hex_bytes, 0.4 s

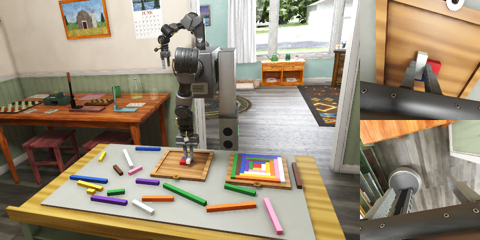R -136 313 2102, 0 100 0, 27 0 96, 110. L -6 640 1163, 0 100 0, -96 0 27, 18. Base. Camera 711, -3 35 94, 100 8 0

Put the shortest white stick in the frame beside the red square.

8008008008008008000007DF81F8D77F1824800ECB800800800
